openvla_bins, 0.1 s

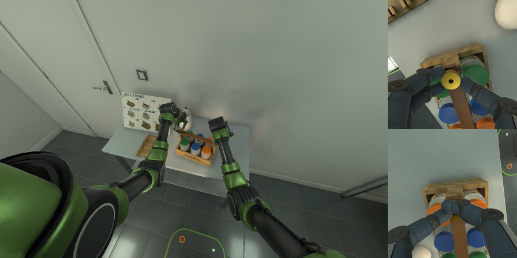R 149 75 907, 1 64 77, -43 69 -58, 0, tips 0 -10 139, 12 -5 139, -12 19 146. L -88 2 973, 0 65 76, 71 -54 46, 20, tips 0 19 144, 12 -19 147, -12 -17 146. Base. Head 15 49. Camera 935, 0 -65 -76

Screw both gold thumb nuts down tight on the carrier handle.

128 128 128 127 128 128 0 128 128 128 128 128 128 128 128 128 128 128 128 128 128 128 1 128 123 124 128 133 125 128 132 126 128 128 128 128 128
